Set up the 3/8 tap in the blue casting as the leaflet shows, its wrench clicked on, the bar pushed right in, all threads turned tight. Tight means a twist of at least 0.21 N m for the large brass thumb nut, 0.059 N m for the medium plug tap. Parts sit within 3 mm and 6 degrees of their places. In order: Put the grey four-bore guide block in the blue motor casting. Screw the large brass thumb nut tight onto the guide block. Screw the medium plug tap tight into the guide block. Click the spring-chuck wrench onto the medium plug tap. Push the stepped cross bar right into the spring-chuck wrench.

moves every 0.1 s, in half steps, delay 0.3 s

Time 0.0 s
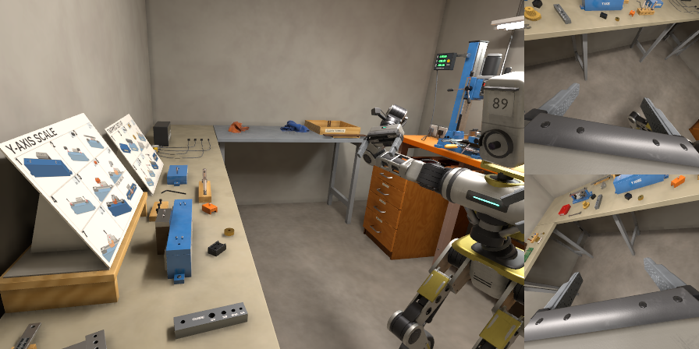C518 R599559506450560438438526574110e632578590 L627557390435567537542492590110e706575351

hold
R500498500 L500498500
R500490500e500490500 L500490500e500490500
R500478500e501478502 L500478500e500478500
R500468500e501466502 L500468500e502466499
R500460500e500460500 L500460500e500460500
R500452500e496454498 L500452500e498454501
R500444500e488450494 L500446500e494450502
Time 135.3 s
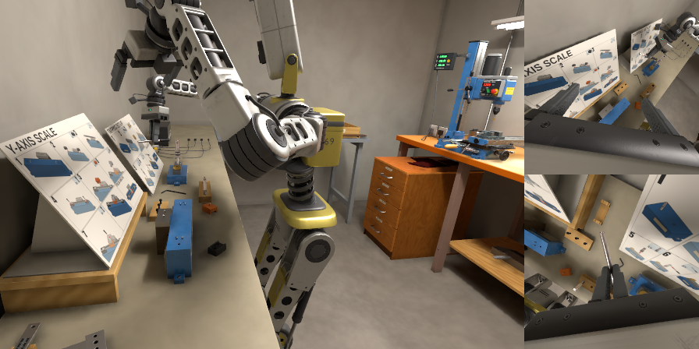C518 R399563537498597474418513555007e455521597 L432505424448567553566492575110e497523365

R505502628506456505500
R496500626506458505500
R489502627506462505500
R485506625506466505500
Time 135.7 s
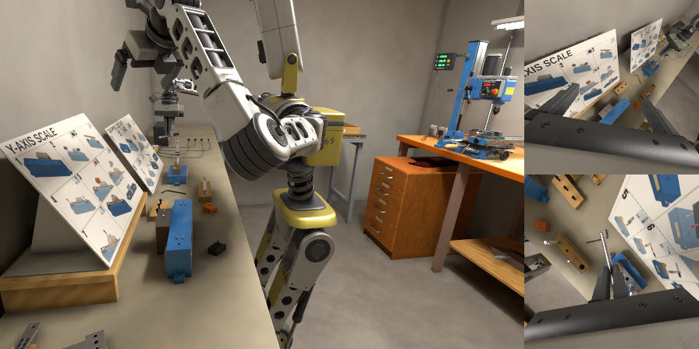C518 R404563565500598479403506525007e468523607 L432505424448567553566492575110e497523365

R485514615505470504500
R486522599504476502500
R488532570504482502500
R492542542504488502500
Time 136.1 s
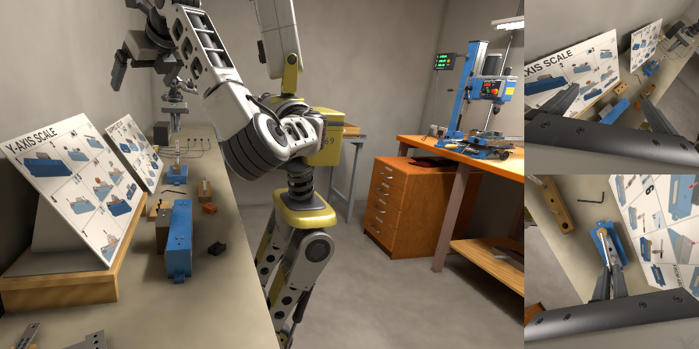C518 R403564593502599483400502496007e472524609 L432505424448567553566492575110e497523365

R495544516
R498540501501496502500
R500524497
hold
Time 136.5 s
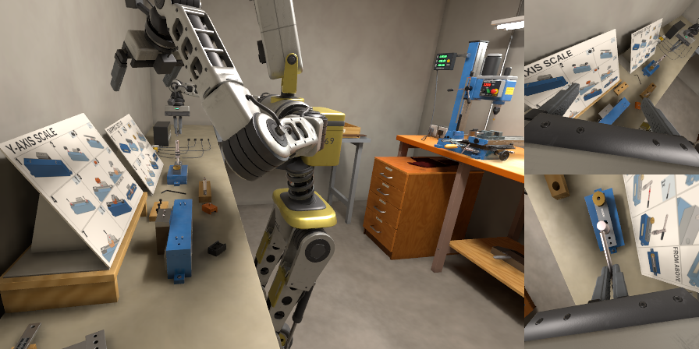C518 R401570609504599485402501482007e470525608 L432505424448567553566492575110e497523365

hold
hold
R499500498
R498500494
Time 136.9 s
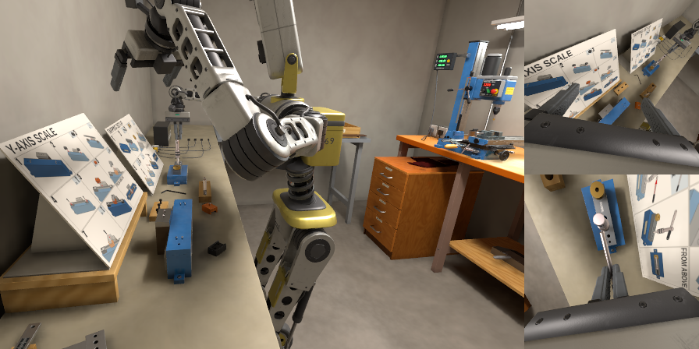C518 R401576609503599486402500480007e470526608 L432505424448567553566492575110e497523365

R500500490
R501500489
R503500490
R501500492
R501500492
R503500490
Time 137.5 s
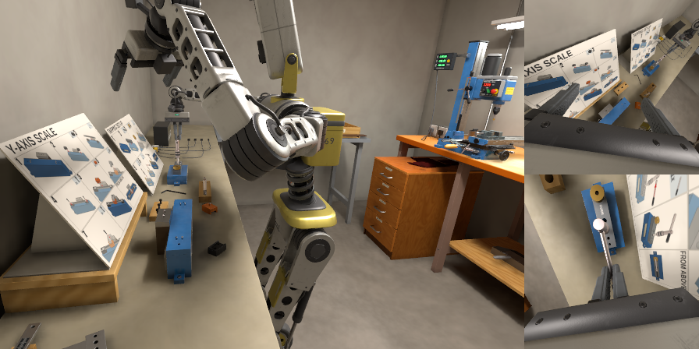C518 R401576607503599486402500480007e470526608 L432505424448567553566492575110e497523365

R501498489
R503498490
R502500493
R500500497
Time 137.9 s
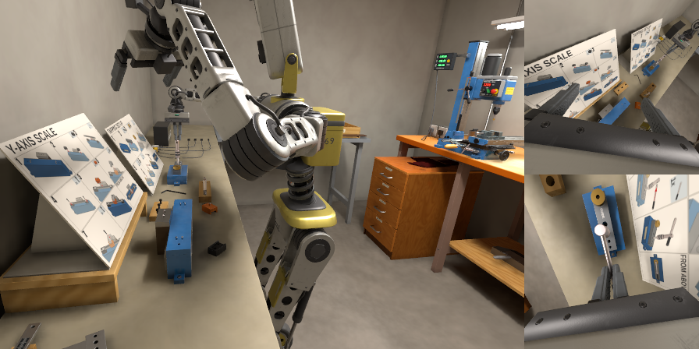C518 R401576606503599486402500480007e471526608 L432505424448567553566492575110e497523365

hold
hold
R503500488
R505500476
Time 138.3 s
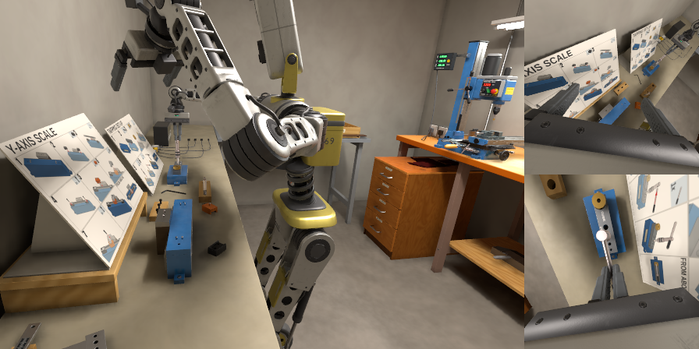C518 R401576604503599486402500480007e472527609 L432505424448567553566492575110e497523365

R505498471
R505498471497500500500
R506500472
R506500475
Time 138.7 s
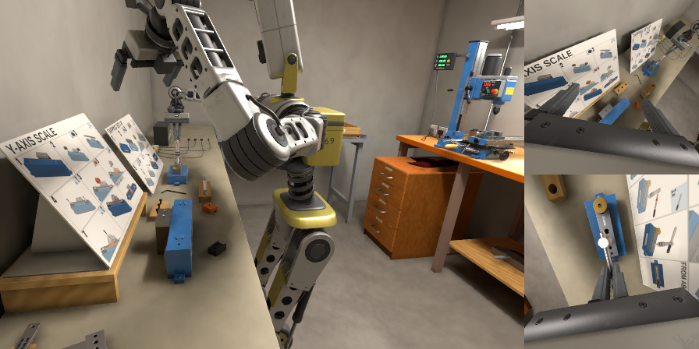C518 R402576601503599486402500480007e472527609 L432505424448567553566492575110e497523365

hold
R500500497500500500516
R500500500
hold
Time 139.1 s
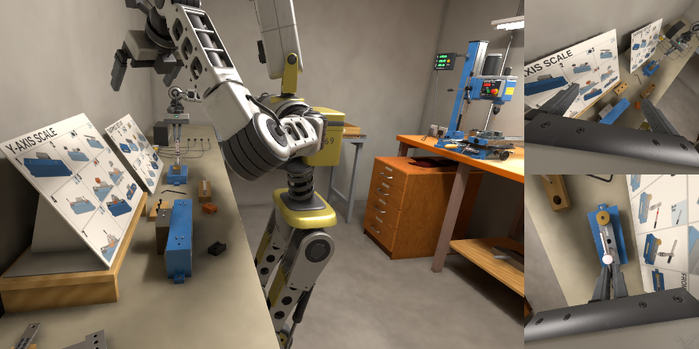C518 R403576595503599485402500480007e473527609 L432505424448567553566492575110e497523365

hold
R500500503
R497502515497500500500e499492498 Le501500502
R494504528
R493502533494500499500
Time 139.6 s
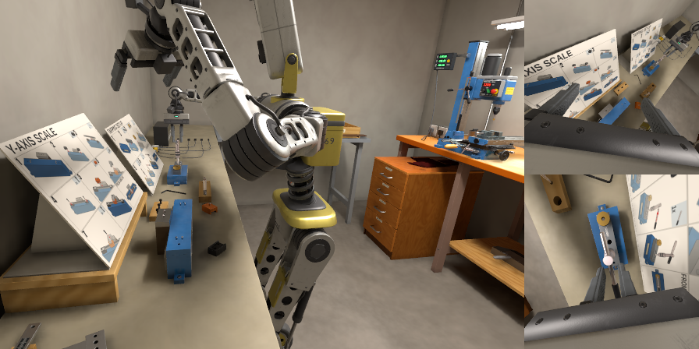C518 R403576595503599485402500480023e473527609 L432505424448567553566492575110e497523365

R494504535
R493502533494500499500
R494502528
R497502515
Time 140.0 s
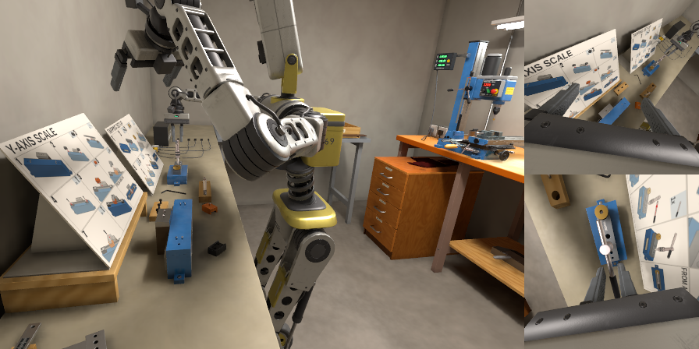C518 R402577600504598482402500480023e472526609 L432505424448567553566492575110e497523365

hold
R500500500500500500500
R500500500500500500477
hold
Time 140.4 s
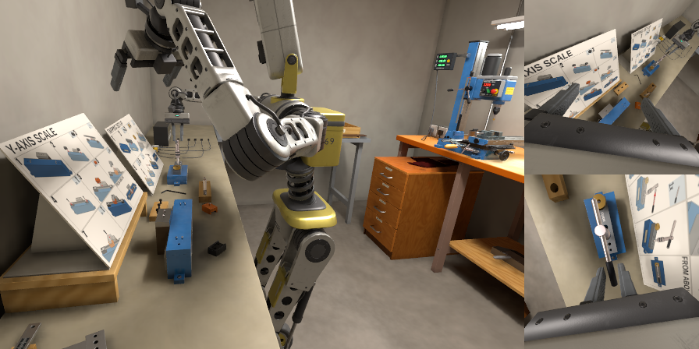C518 R401577606504598480402500480023e470526608 L432505424448567553566492575110e497523365

hold
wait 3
R502500499503500500500
R502496499508500501500
R502496496510500503500
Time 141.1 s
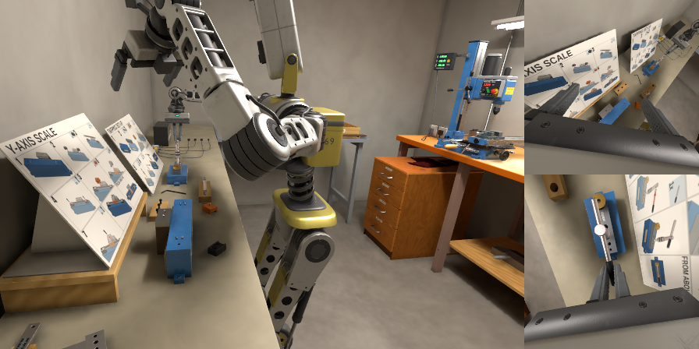C518 R401577606504598480402500480011e470526608 L432505424448567553566492575110e497523365

R501498492506500501500
R503500490
R501500489
R503500490
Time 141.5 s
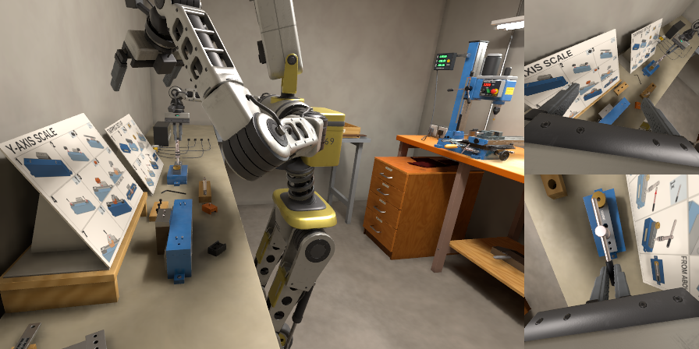C518 R401576605503599484402500480011e471526609 L432505424448567553566492575110e497523365

R503500490
R503500490
R501500489
R501500489
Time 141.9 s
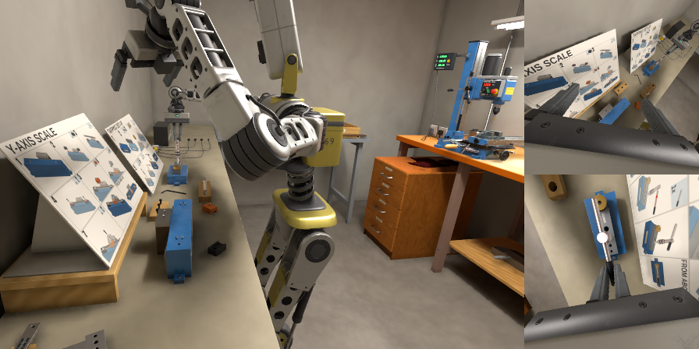C518 R402576603503599485402500480011e472526609 L432505424448567553566492575110e497523365

R501500489
R503500490
R503500490
R503500490
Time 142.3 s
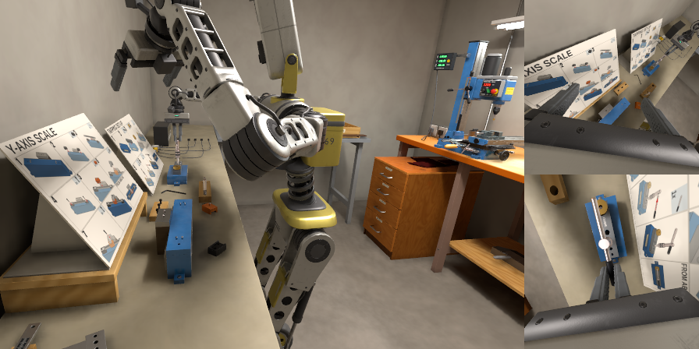C518 R402576601503599485402500480011e472526609 L432505424448567553566492575110e497523365

R501500489
R501500489
R503500490
R503500490
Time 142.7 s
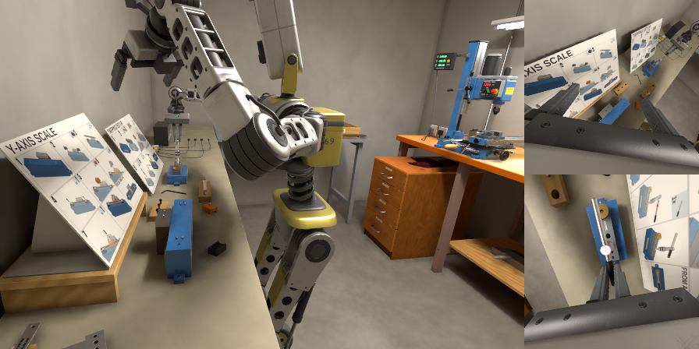C518 R403576598503599485402500480011e473526609 L432505424448567553566492575110e497523365

R503500490
R503500490
R502500486500500500500
R500500500
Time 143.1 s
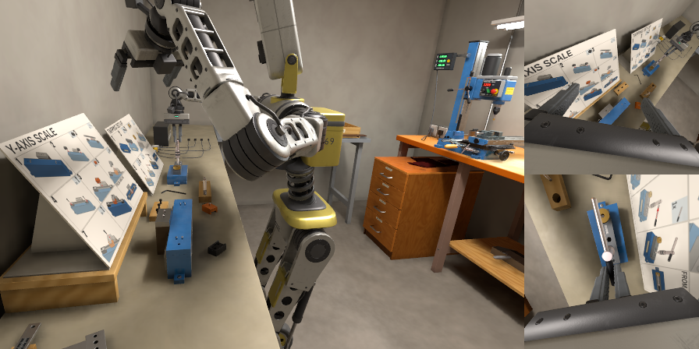C518 R403576596503599485402500480011e473526609 L432505424448567553566492575110e497523365

hold
hold
hold
hold
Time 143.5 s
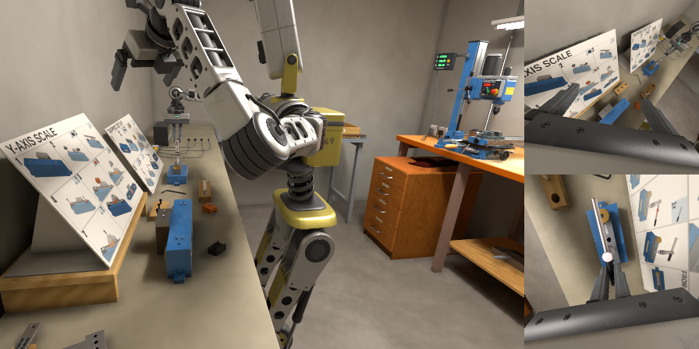C518 R403576596503599486402500480011e473526610 L432505424448567553566492575110e497523365

hold
R500500497500500500515
hold
hold
hold
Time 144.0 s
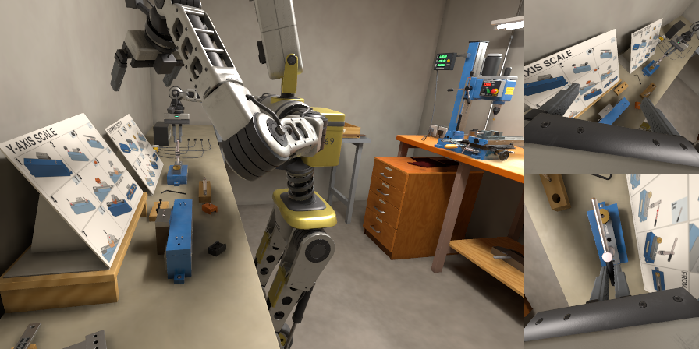C518 R403576596503599486402500480011e473526609 L432505424448567553566492575110e497523365

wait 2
R501478504
R502454506
R513444497501500502500
R527446486504500505500
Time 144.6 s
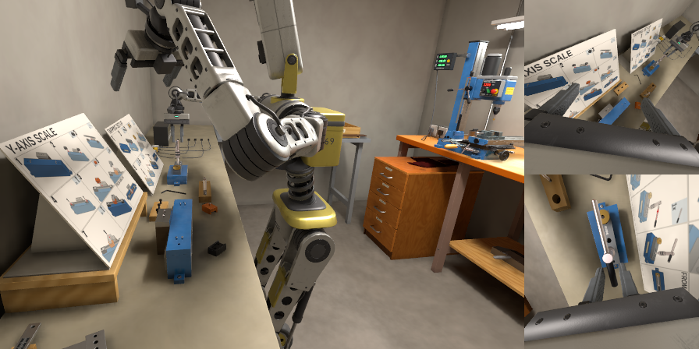C518 R403576596503599486402500480026e473526609 L432505424448567553566492575110e497523365

R551442474506500508500
R568440463506500505500
R576442457499500498500
R574448456493500490500
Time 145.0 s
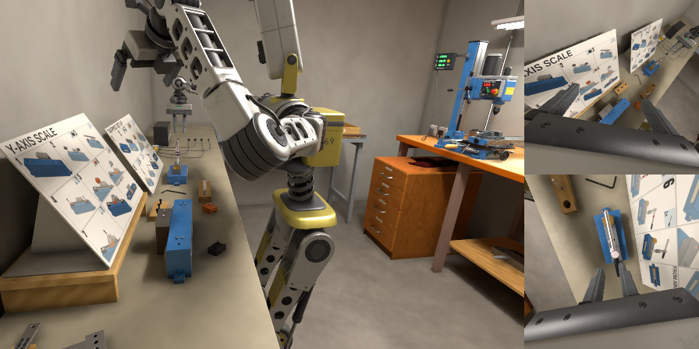C518 R408564594500599488402498480026e476525611 L432505424448567553566492575110e497523365

R559460465493500490500
R540472477
R520484487
hold
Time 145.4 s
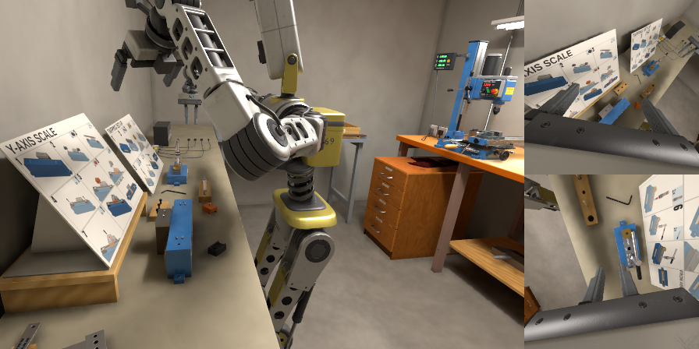C518 R423551585502599487402499480026e485526614 L432505424448567553566492575110e497523365

hold
R500502500
hold
hold
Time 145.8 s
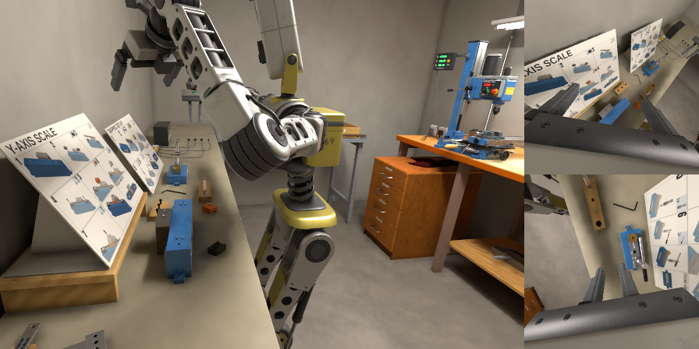C518 R427549583503599486402500480026e486526614 L432505424448567553566492575110e497523365

hold
R500500500
hold
hold
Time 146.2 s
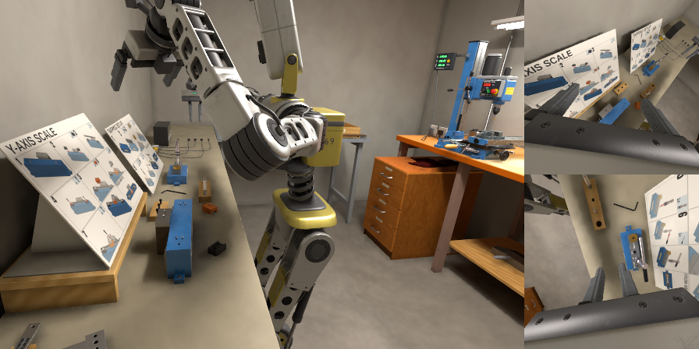C518 R427549583503599486402500480026e486526614 L432505424448567553566492575110e497523365

hold
hold
hold
hold
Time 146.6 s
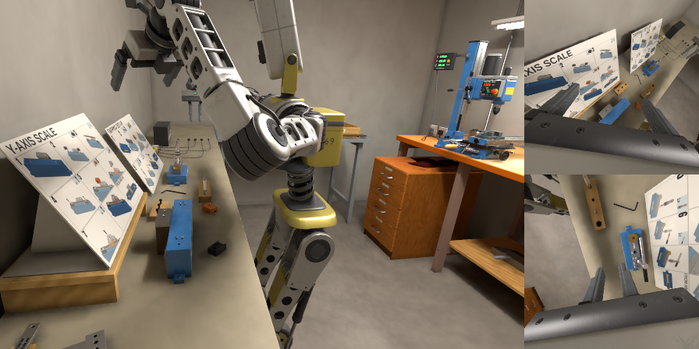C518 R427549583503599486402500480026e486526614 L432505424448567553566492575110e497523365

done
